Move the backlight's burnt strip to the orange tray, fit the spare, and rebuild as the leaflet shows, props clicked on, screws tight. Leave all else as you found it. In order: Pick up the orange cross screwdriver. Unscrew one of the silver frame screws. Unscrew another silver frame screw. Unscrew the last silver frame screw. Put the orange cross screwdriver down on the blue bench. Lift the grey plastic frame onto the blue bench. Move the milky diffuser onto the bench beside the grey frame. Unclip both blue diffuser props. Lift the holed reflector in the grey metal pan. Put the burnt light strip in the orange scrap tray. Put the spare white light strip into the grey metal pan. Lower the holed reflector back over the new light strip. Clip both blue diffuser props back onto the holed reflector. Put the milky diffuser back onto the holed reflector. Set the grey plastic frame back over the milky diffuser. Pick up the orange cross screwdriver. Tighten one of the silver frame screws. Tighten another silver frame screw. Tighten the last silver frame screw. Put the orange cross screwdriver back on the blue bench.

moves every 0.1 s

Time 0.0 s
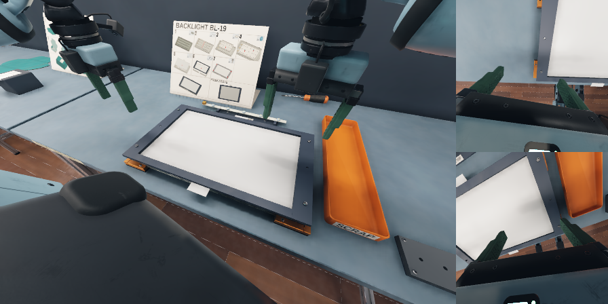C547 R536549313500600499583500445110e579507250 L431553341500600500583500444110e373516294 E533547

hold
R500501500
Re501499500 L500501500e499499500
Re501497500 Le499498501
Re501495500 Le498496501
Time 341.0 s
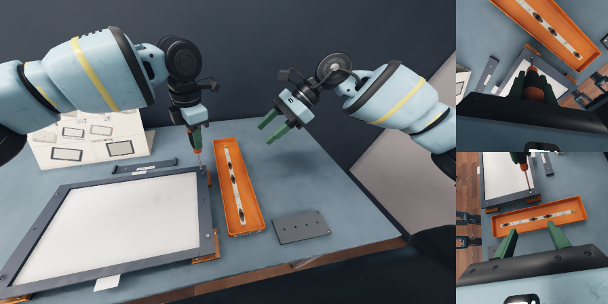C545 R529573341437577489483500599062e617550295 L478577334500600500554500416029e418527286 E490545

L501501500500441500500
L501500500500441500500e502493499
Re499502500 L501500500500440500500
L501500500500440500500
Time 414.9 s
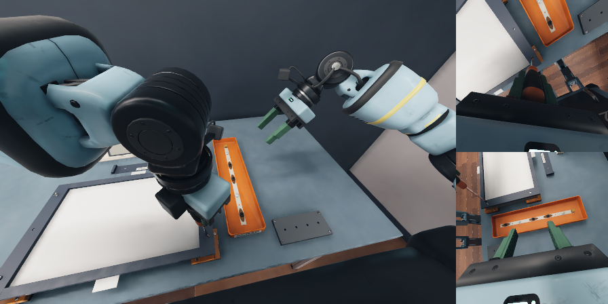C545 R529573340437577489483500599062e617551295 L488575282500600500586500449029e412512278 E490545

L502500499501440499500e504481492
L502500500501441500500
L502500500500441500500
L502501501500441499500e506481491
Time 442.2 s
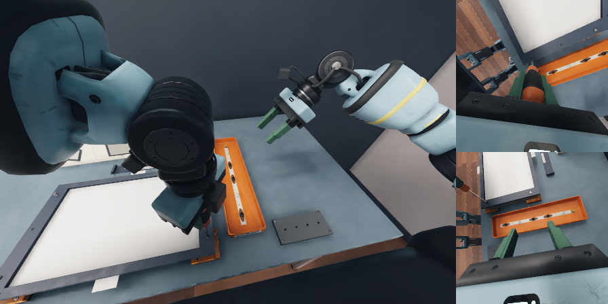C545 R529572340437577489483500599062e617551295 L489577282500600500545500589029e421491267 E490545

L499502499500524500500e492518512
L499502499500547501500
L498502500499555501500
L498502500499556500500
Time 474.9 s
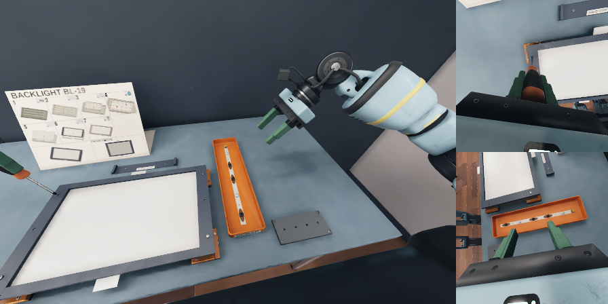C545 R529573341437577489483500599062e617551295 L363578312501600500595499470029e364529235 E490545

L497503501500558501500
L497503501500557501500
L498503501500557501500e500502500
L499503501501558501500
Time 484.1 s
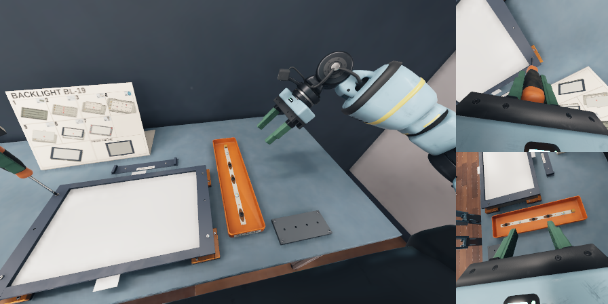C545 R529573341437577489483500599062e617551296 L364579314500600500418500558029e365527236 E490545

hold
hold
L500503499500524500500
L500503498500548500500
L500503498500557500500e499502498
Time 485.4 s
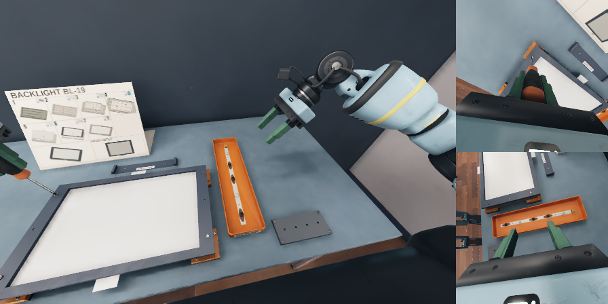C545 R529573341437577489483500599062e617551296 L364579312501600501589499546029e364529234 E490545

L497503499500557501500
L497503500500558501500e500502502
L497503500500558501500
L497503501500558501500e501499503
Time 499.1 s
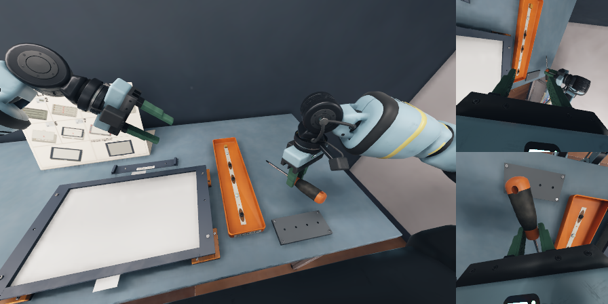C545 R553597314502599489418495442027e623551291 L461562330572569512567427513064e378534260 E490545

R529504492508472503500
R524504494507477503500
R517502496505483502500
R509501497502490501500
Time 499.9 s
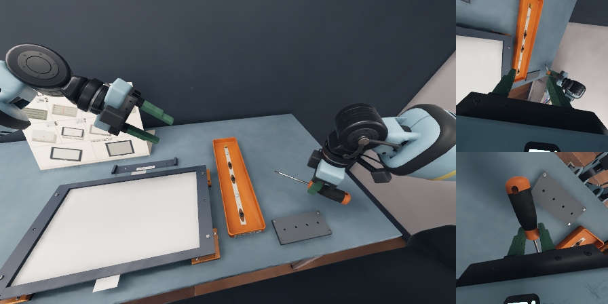C545 R565599311500600500447500415027e634551278 L461562330572569512567427513064e378534260 E490545

B500500503
B501499510
B503497521
B504496533
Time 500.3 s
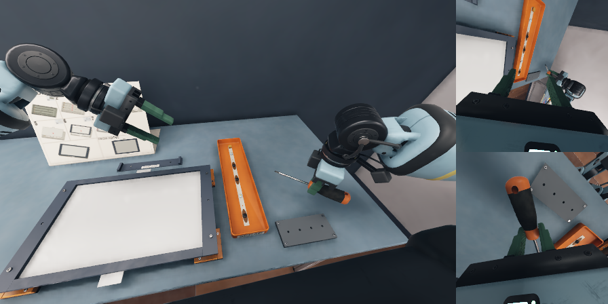C545 R565599311500600500447500415027e635551276 L461562330572569512567427513064e378534262 E490545

B505495544
B506494553
B508493561
B509493568
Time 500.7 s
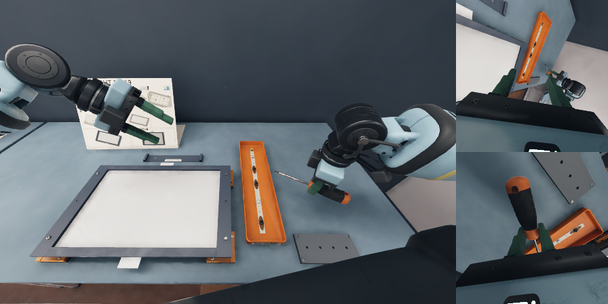C545 R565599311500600500447500415027e634551278 L461562330572569512567427513064e378534261 E490545

B509492573
B509492577
B509492578
B510492577
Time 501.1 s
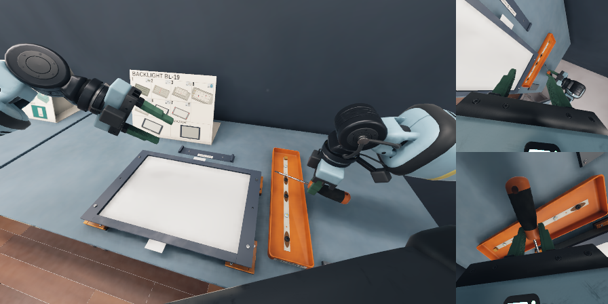C545 R565599311500600500447500415027e636551273 L461562330572569512567427513064e379534264 E490545

B510491575
B509492572
B508493567
B507494560
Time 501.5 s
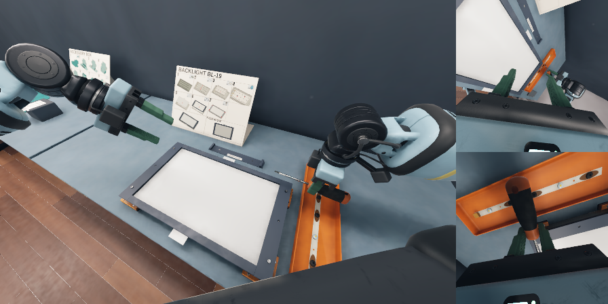C545 R565599311500600500447500415027e635551274 L461562330572569512567427513064e379534263 E490545

B506494552
B505495543
B504496532
B502498521
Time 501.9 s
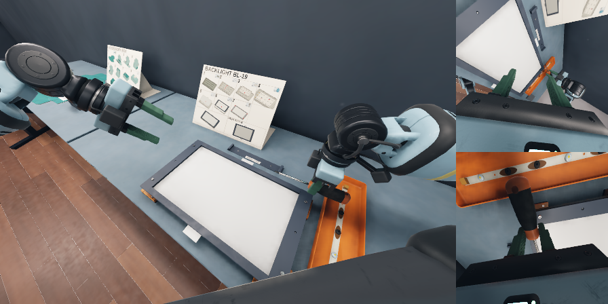C545 R565599311500600500447500416027e634551276 L461562330572569512567427513064e378534261 E490545

B501499510
hold
hold
hold
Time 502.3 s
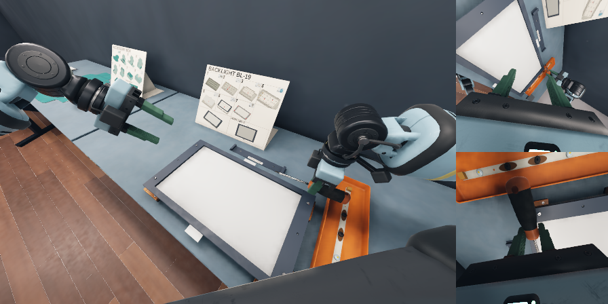C545 R565599311500600500447500415027e634551278 L461562330572569512567427513064e378534260 E490545

hold
hold
R508501511
R518502524
R527502537
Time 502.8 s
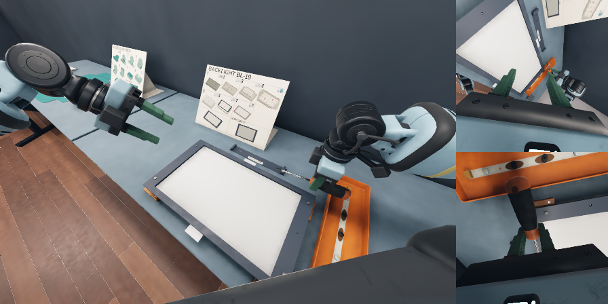C545 R568600316500600500447500416027e635551277 L461562330572569512567427513064e378534260 E490545

R533503546
R537504551
R538504552
R538504553
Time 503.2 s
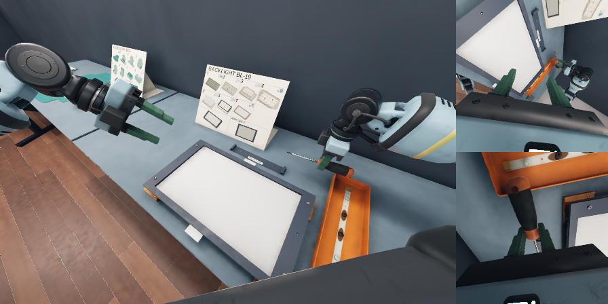C545 R582601334500600499446499416027e633551278 L461562330572569512567427513064e378534260 E490545

R538504553
R538503553
R537504552e479498524
R533507547
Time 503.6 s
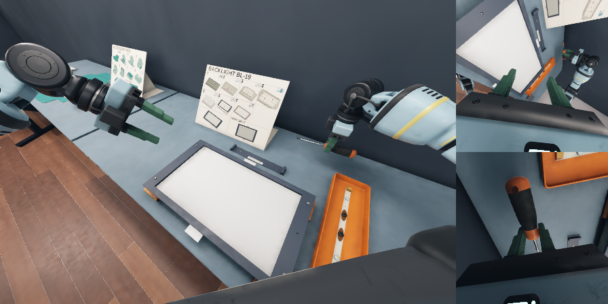C545 R600603359499600499446499416027e626552287 L461562330572569512568427513064e378534260 E490545

R530510542
R522520532
R513533520
R507537510
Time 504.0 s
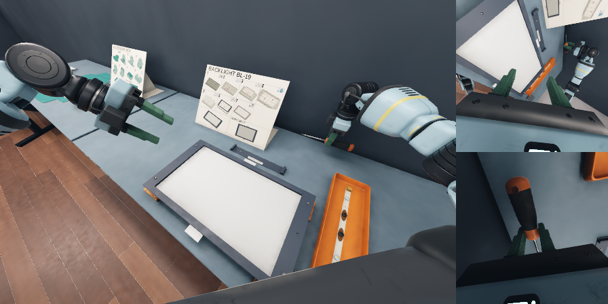C545 R611612373499600500446499416027e616555296 L461562330572569512567427513064e378534260 E490545

R502531504
R500523501
R499517500500501500500
R500510500500501500500
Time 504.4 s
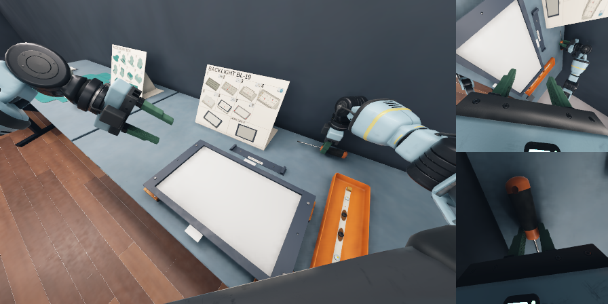C545 R611623374500600500446500416027e613559297 L461562330572569512567427513064e378534260 E490545

hold
hold
R500502500500500500522
hold
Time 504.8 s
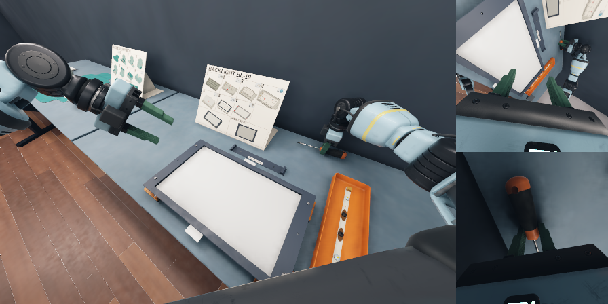C545 R611624374500600500446500416035e613559297 L461562330572569512567427513064e378534260 E490545

hold
hold
hold
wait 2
R499492500
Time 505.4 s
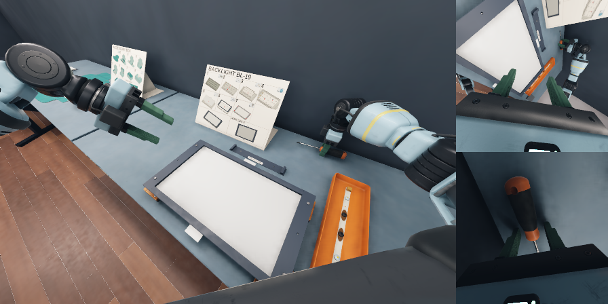C545 R611624374500600500446500416048e613559297 L461562330572569512567427513064e378534260 E490545

R499479500
R498464495e512481495
R493453488
R486451479
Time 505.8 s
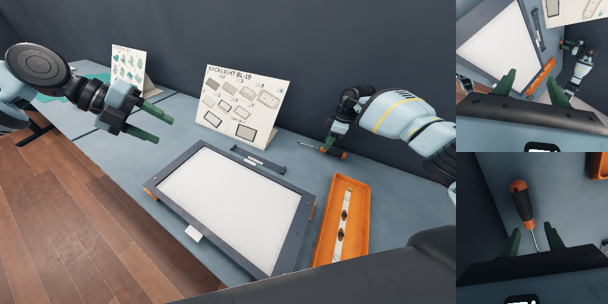C545 R610610372500600501446501416049e618553295 L461562330572569512567427513064e378534260 E490545

R478454469
R475458464
R476461464
R480468470
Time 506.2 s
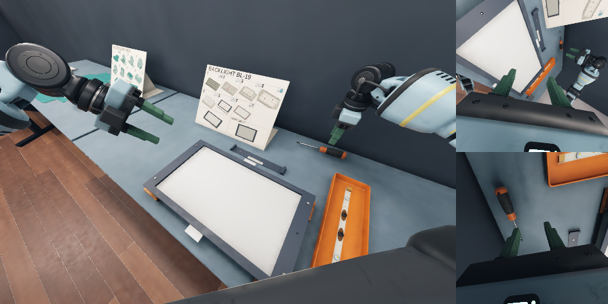C545 R600591357500600501446501416049e627547286 L461562330572569512567427513064e378534260 E490545

R485477479
R490487488
R496494495
hold
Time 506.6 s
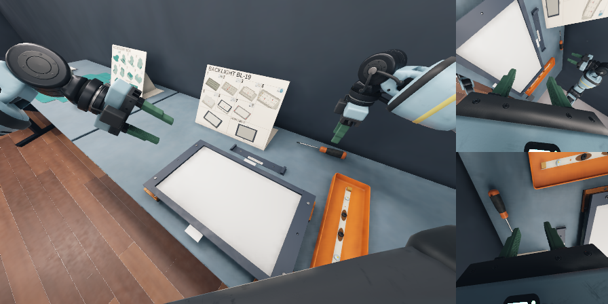C545 R595585351500600501446501416049e629545284 L461562330572569512567427513064e378534260 E490545

hold
hold
hold
hold
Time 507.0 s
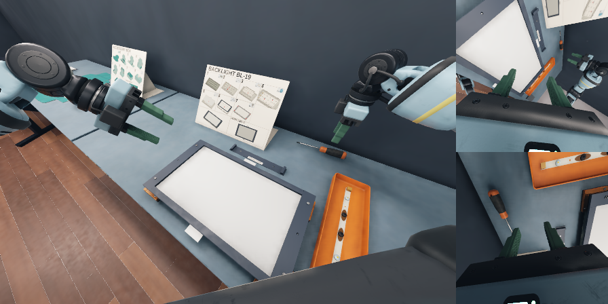C545 R595584351500600500446500416049e629545284 L461562330572569512567427513064e378534260 E490545

hold
hold
hold
hold
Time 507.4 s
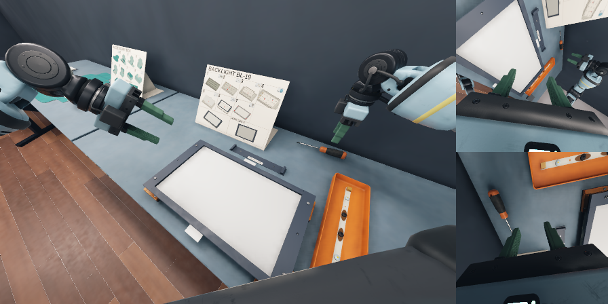C545 R595584351500600500446500416049e629545284 L461562330572569512567427513064e378534260 E490545

done
